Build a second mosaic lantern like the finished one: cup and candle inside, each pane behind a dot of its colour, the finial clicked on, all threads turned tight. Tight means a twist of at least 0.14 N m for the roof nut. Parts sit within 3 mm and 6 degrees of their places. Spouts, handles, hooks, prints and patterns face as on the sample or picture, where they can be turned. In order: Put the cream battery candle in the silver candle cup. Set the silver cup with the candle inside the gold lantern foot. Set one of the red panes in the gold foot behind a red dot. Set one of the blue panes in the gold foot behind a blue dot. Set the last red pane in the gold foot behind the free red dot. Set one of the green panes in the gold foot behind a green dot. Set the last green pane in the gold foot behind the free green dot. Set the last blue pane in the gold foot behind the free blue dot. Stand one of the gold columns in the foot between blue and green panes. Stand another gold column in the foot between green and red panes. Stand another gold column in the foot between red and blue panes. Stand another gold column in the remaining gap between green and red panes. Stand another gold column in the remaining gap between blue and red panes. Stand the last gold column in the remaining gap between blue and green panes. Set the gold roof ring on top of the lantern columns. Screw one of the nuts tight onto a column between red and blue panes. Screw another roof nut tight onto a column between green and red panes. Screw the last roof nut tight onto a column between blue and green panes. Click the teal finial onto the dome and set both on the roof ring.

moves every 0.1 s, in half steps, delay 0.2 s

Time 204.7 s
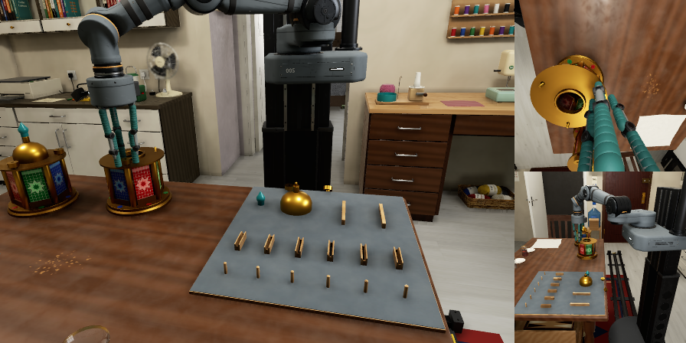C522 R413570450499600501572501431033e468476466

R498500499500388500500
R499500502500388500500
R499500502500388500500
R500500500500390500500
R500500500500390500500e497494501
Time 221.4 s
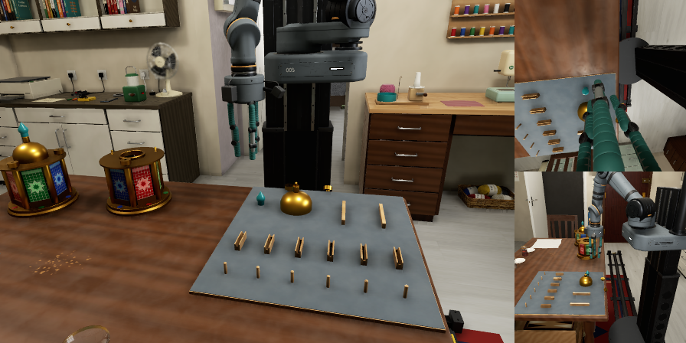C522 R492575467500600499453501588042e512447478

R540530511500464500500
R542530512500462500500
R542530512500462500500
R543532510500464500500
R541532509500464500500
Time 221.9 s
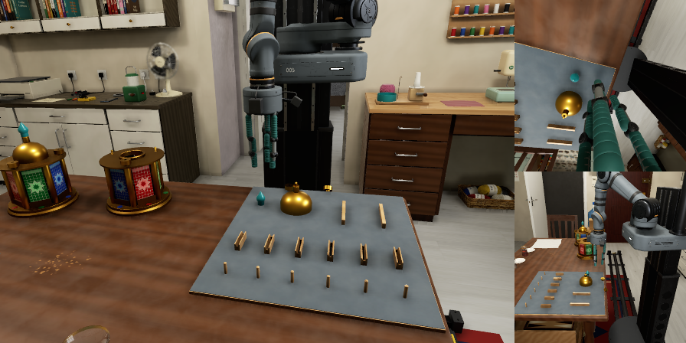C522 R503584470500600499425501566042e516453478

R539530509500464500500
R533526508500470500500
R524520507502476501500
R517518510503480502500
R520518505500482500500e488510474
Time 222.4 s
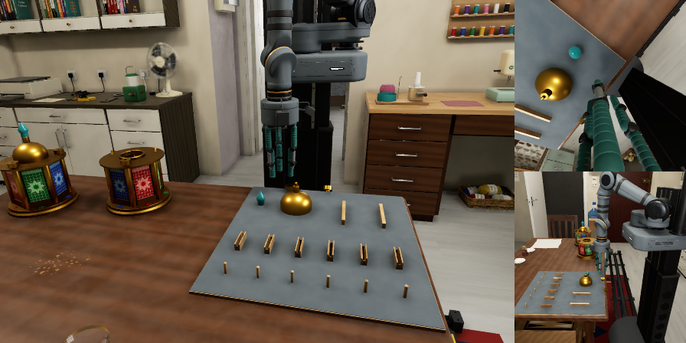C522 R513592472500600499408500540042e521460479

R525518501498482499500
R522514502499484497500
hold
R500502500500498500500
hold
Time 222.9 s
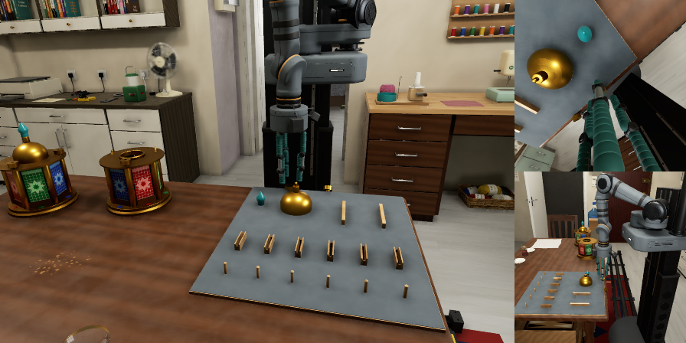C522 R519596473500600499403501525042e521463475

hold
R501514503
R499526502e485526486
R498530499e483530482
R498526499500500500476e484524488
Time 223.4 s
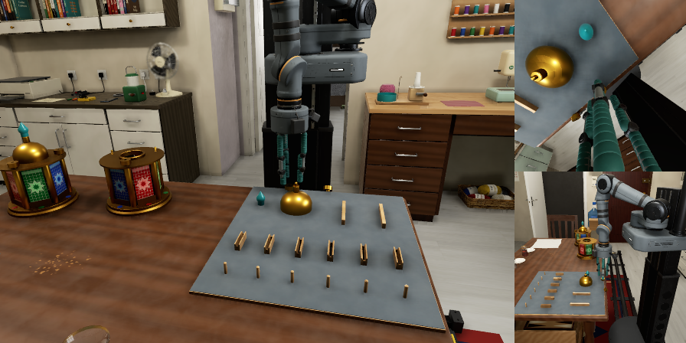C522 R519598473500600499403500524042e519466474

R500514500e489516491
Re489504491
hold
R500502500
hold
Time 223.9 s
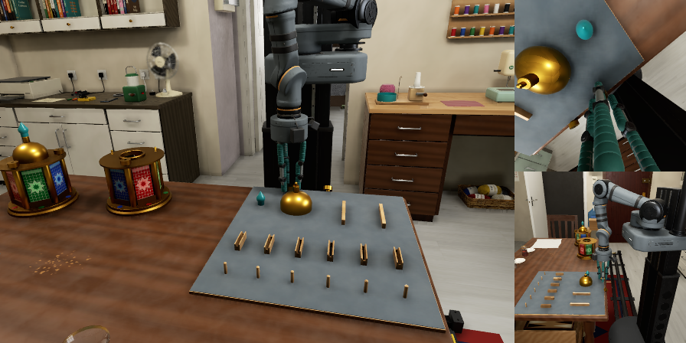C522 R518602473500600499403500524027e516469472

hold
hold
hold
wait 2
R498478499500498500500e497478501
R494454499500496500500
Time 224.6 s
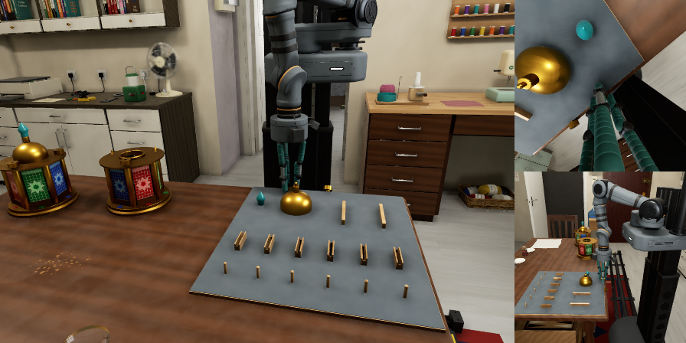C522 R518602473500600499403500524025e516469472

R475432492500492500500
R454422486500488500500
R434424481501482498500
R420432477501476498500
R412444475500474500500
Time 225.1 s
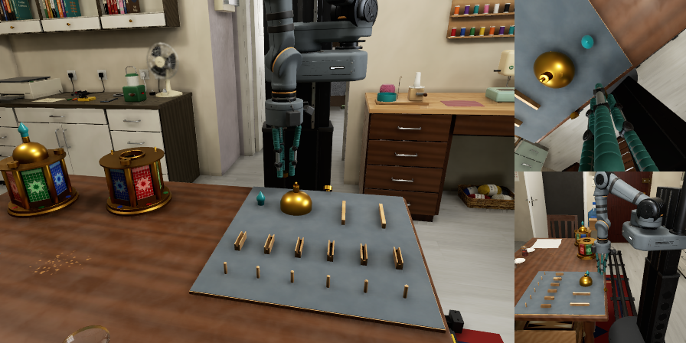C522 R512587471500600499401500517025e515452474

R407452476500474500500
R407458483500472500500
R407464488500472500500
R411470488500474500500
R421476492500478500500
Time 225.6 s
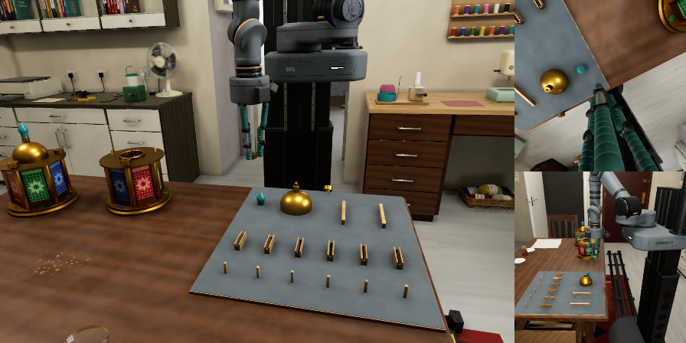C522 R488573466500600500400500493025e495439468

R430480495498480499500
R437482497497482501500
R441488497500484500500
R447490496500484500500
R448488497500484500500e457492513
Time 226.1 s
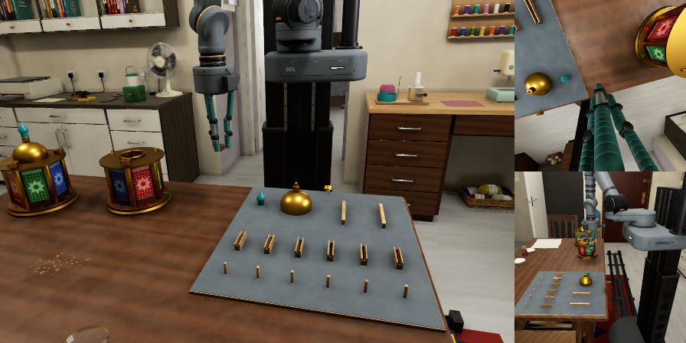C522 R468566464500600500404500473025e476434467

R437488499497482501500e467494527
R417486501498474499500
R400484502498468499500
R390486503500466500500
R390490508499468502500
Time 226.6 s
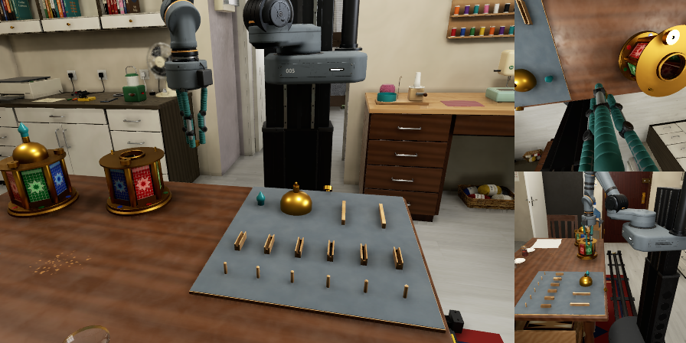C522 R450563464500600501411500455025e465433474

R391494511499468502500
R393498514499468502500
R391500518499468502500
R391506521499468502500
R394512524499470502500
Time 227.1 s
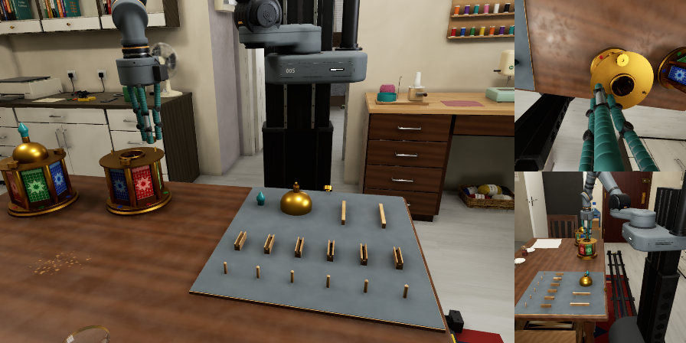C522 R420561467501600501428501431025e450440481

R407516523501472503500
R428516519500478504500
R455512512498486503500
R481504505
hold
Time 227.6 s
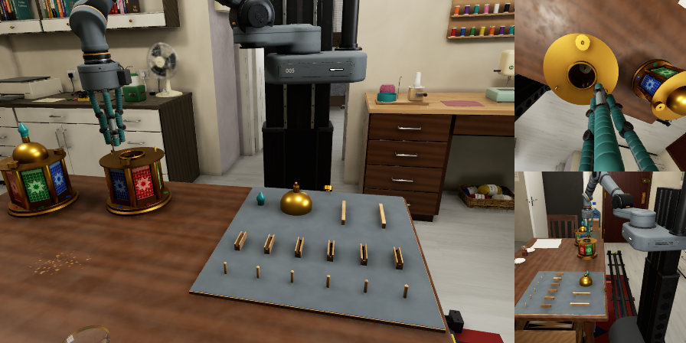C522 R397565474500600501447501415025e438451487

hold
hold
hold
hold
hold
R501506498500484500500
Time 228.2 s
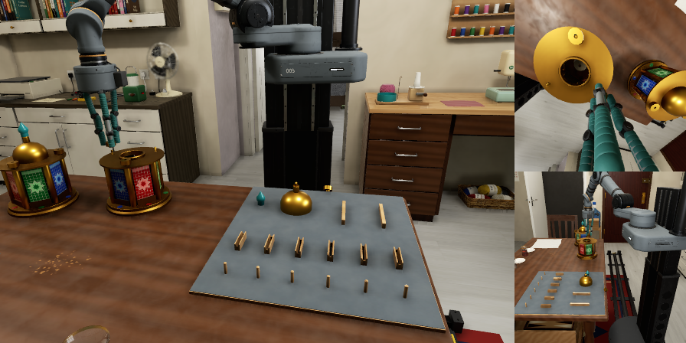C522 R395565474499600501448500415025e438451487

R500512496500470500500
R499516497500464500500
R497514501500462500500
R499514502500462500500
R503514499500466500500
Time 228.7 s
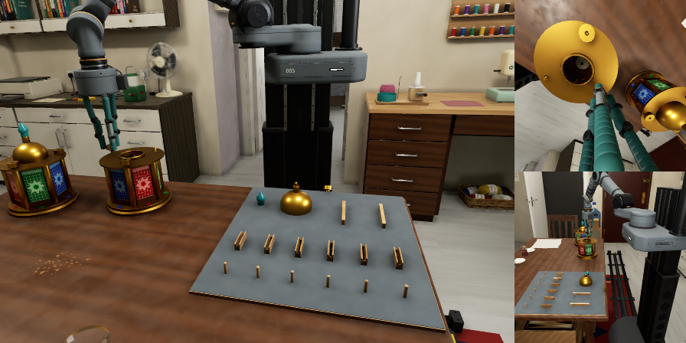C522 R395568473499600501471501404025e436453487

R503508499500478500500
hold
R503504499
hold
hold
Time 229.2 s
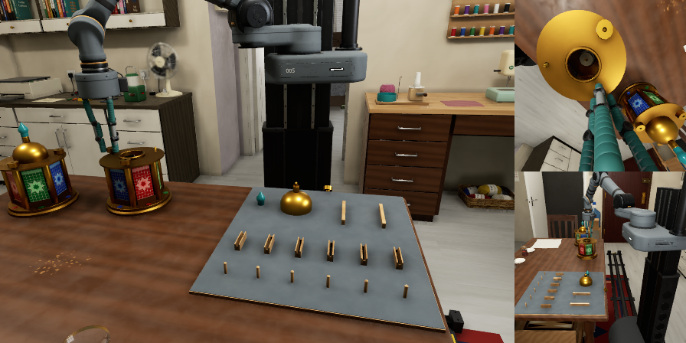C522 R395569473499600501488501401025e436454487

R503504499500548500500
R503504499500594500500
R503504499500610500500
R503504499500612500500
R503504499498614499500
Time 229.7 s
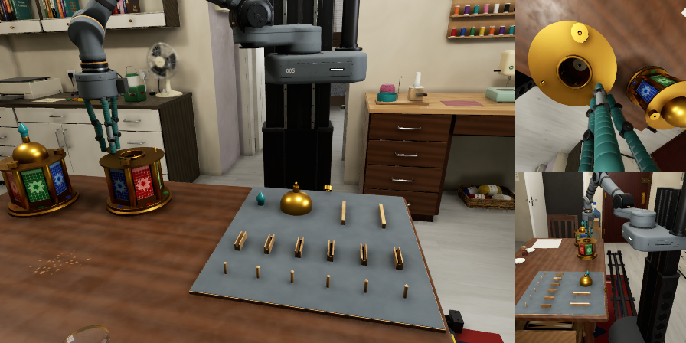C522 R395569473499600501439500421025e436454487

R503504499499612497500
R503504499499612497500
R503504499501614498490
R503504499500614500500
R503504499498612499500
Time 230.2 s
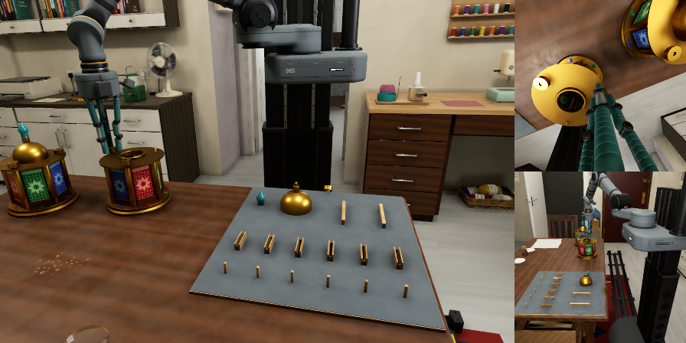C522 R395569473499600500401499511025e437455485

R503504499498614499500
R503504499498614499500
R503504499498614499500
R503504499498612499500
R503504499498614499500
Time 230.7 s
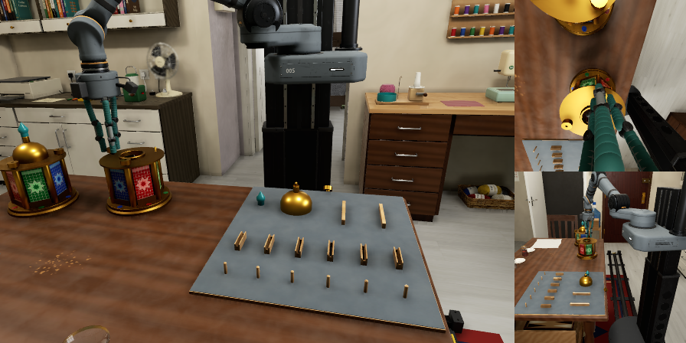C522 R395569473499600500458500591024e439456484

R503504499498614499500
R503504499498612499500
R503504499498614499500
R503504499498612499500
R503504499498612499500
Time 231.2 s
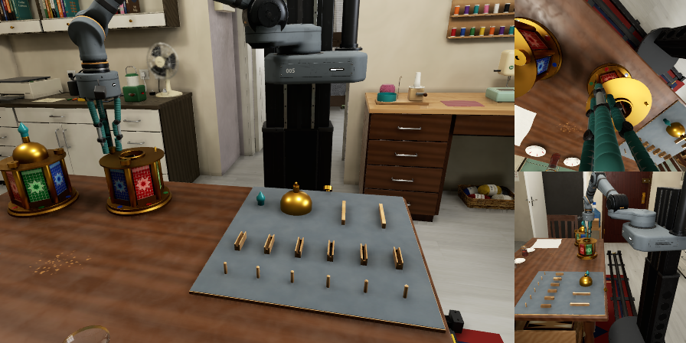C522 R395569473498600500557501582024e441458482

R503504499498614499500
R503504499498614499500
R503504499498614499500
R503504499498614499500
R503504499498612499500
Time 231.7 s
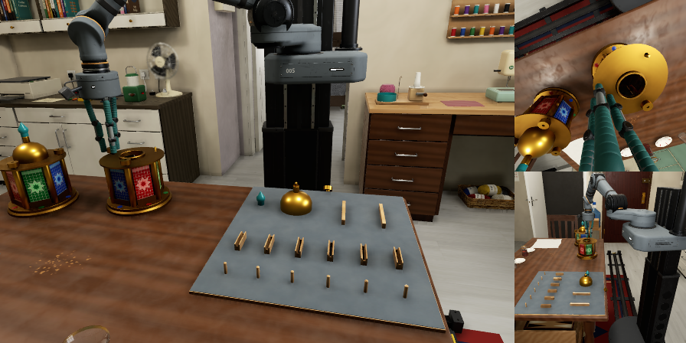C522 R395569473498600500600502494024e444460481

R503504499498612499500
R503504499498614499500
R503504499500606500500
R503504499500568500500
R503504499498526499500
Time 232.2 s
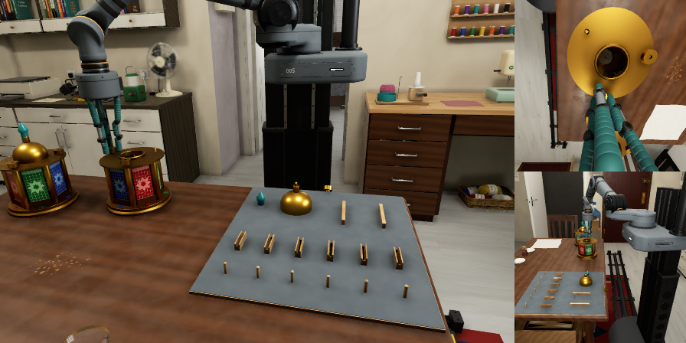C522 R395569473498600501548501412024e446463480

hold
hold
R503504499500502500510
R503504499500494500509
R503504499500456500500
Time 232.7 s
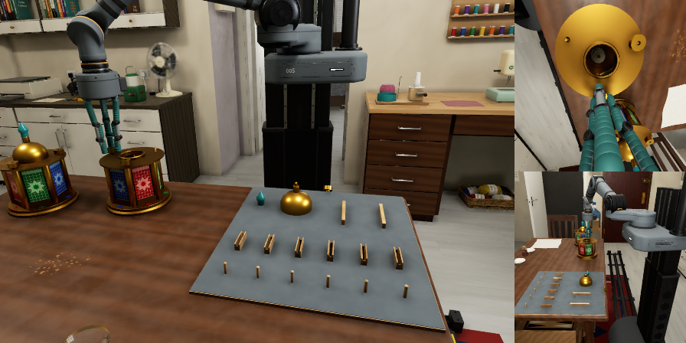C522 R395569473498600500538501408024e446464480

R500500500500416500500
R500498500500398500500
R500498500500394500500
R498498499500394500500
R500498500500394500500
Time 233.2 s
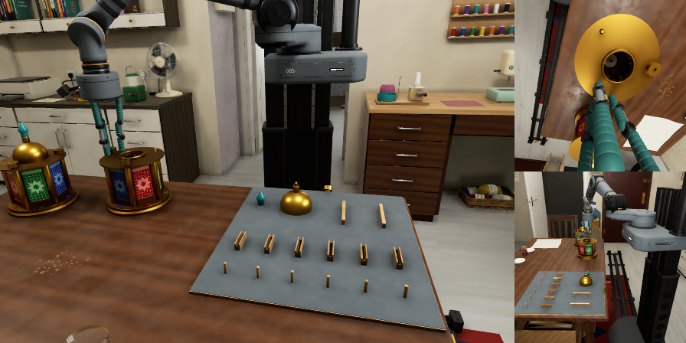C522 R395570473499600500589501455033e444462481

R500500500500394500500
R500500500499394502500
R500500500500392500500
R499500502500394500500
R500500500500394500500
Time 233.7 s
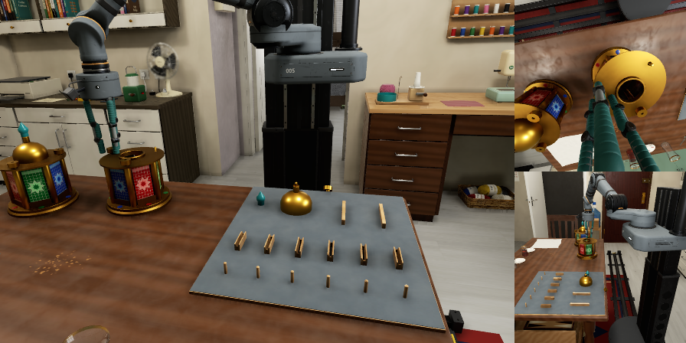C522 R395569473498600500586502550033e442459482

R500500500500394500500
R500500500500394500500
R500500500500394500500
R500500500500392500500
R500500500500392500500
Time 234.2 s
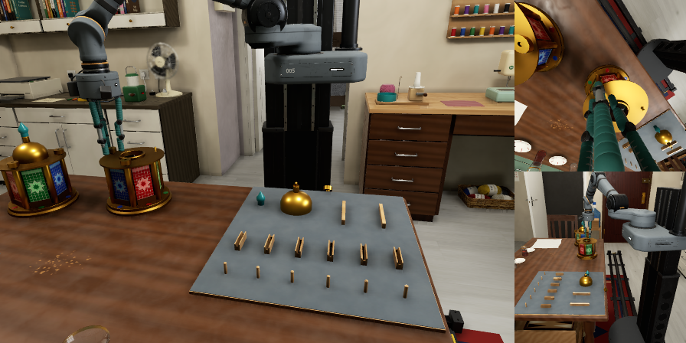C522 R395569473499600500505501600033e440457483

R502500501500394500500
R500500500500394500500
R500500500500394500500
R500500500500394500500
R500500500500394500500
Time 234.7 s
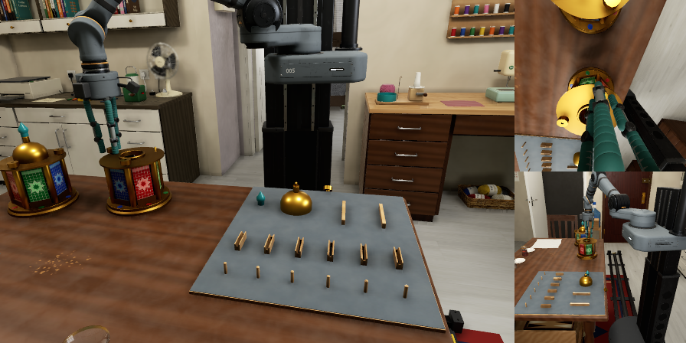C522 R396569473499600500419500559033e438456484

R500500500501394498500
R500500500501392498500
R499500502500392500500
R501500503499394502500
R502500501500394500500
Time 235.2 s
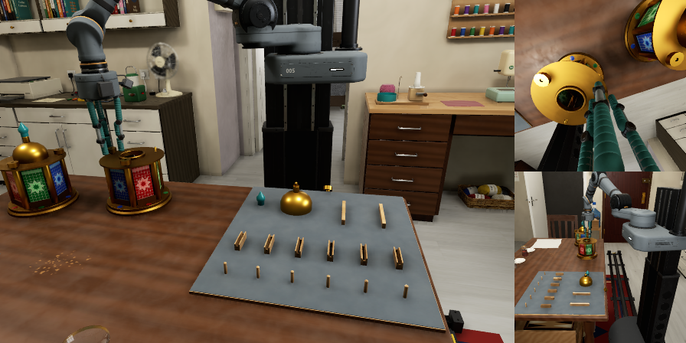C522 R395569473500600500407500463033e437455486

R500500500500394500500
R498500499500400500500
R500500500500438500500
R500500500500476500485
hold
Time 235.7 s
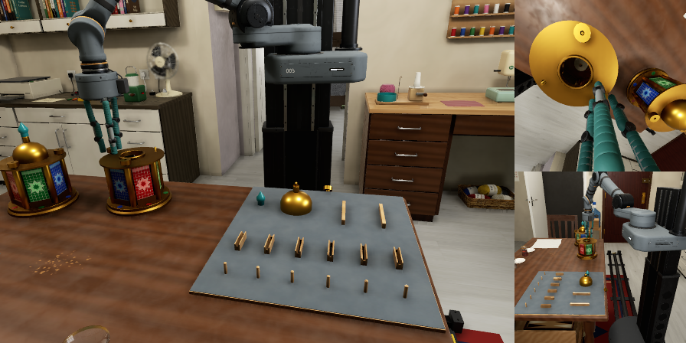C522 R395569473499600501467500406033e436454487

R498500499500510500500
R501500498500548500500
R503500499500590500500
R503500499500610500500
R503500499500612500500
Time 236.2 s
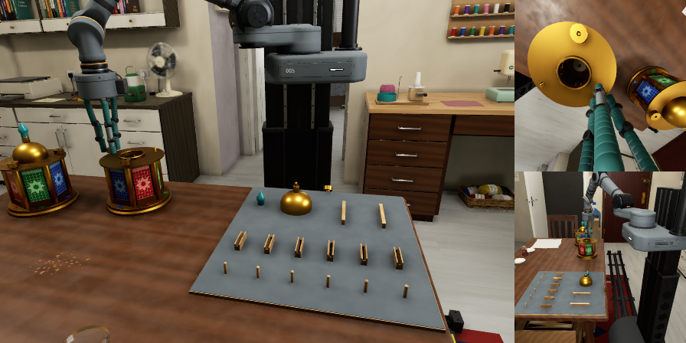C522 R395569473499600501439500421025e436454486

R503500499498612499490
R503500499498612499500
R503500499498612499500
R503500499498612499500
R503500499498612499500
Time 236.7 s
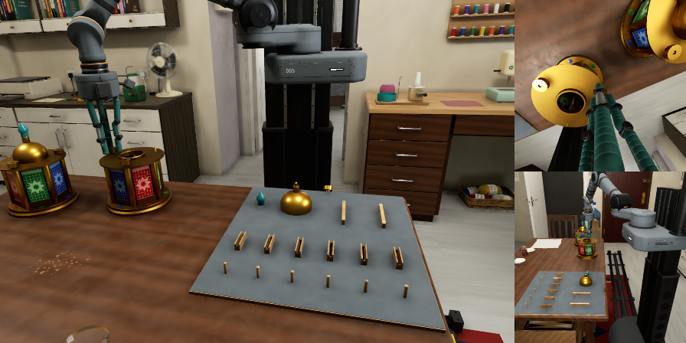C522 R395570473499600500401499513025e437455485

R503500499498612499500
R503500499498612499500
R503500499498612499500
R503500499498614499500
R503500499498614499500
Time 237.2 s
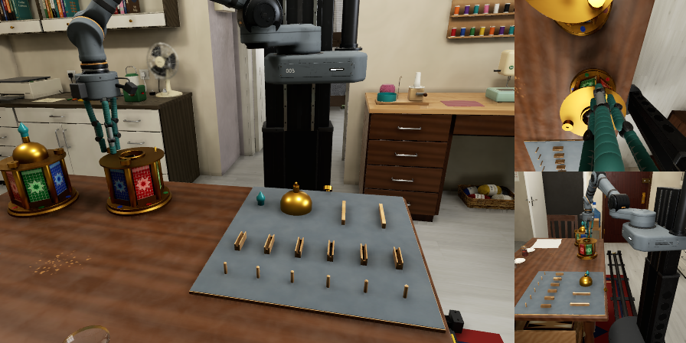C522 R395570473499600500461500592025e439457483

R503500499498612499500
R503500499498612499500
R503500499498612499500
R503500499500612500500
R503500499500612500500
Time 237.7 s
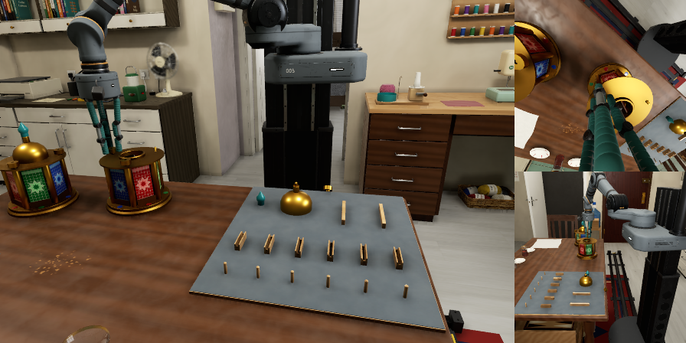C522 R395570473499600500560501580025e441458482

R503500499498612499500
R503500499500612500500
R503500499500612500500
R503500499500612500500
R503500499500612500500
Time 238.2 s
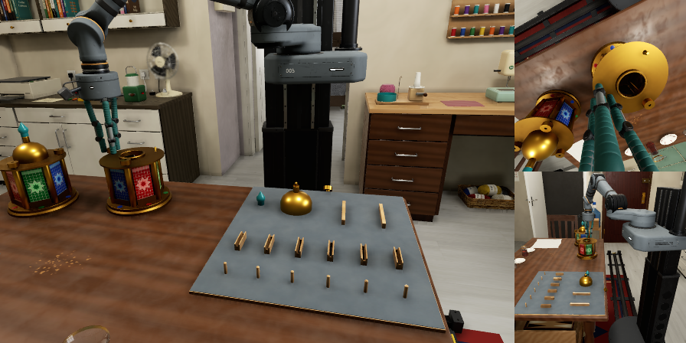C522 R395570473499600500599501488025e444461481

R503500499500612500500
R503500499500612500500
R503500499500612500500
R503500499500604500500
R503500499500566500500
